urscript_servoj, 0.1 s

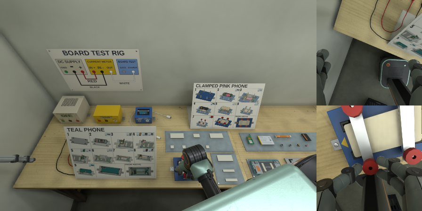R joints -24 -2 114 -2 -91 121, 286 -228 58, 0 0 -100, -53 -85 0, 23, tips 0 -20 146, 12 20 146, -12 19 146. L joints 11 49 113 52 -105 108, 466 409 309, 17 0 -98, 0 -100 0, 126, tips 0 75 145, 12 -74 147, -12 -74 147. Torso joints 879. Base. Head -20 49. Camera 125 -25 833, 62 -22 -76, -34 -94 0
servoj([-0.4112, -0.0410, 1.9968, -0.0386, -1.5848, 2.1106]) # right
rq_move(209) # right
set_thumb([0.000, -0.020, 0.146]) # right
set_index([0.012, 0.020, 0.146]) # right
set_middle([-0.012, 0.019, 0.146]) # right
servoj([0.1862, 0.8584, 1.9723, 0.9030, -1.8375, 1.8824]) # left
rq_move(0) # left
set_thumb([0.000, 0.075, 0.145]) # left
set_index([0.012, -0.074, 0.147]) # left
set_middle([-0.012, -0.074, 0.147]) # left
set_torso([0.879])
set_base([0.000, 0.000, 0.0000])
set_head([-0.3474, 0.8562])

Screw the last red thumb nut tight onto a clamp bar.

servoj([-0.4151, -0.0340, 1.9990, -0.0247, -1.5826, 1.5971]) # right
rq_move(210) # right
set_thumb([0.000, -0.020, 0.145]) # right
servoj([0.1866, 0.8576, 1.9723, 0.9022, -1.8383, 1.8822]) # left
set_base([0.000, 0.000, 0.0002])
set_head([-0.3452, 0.8573])
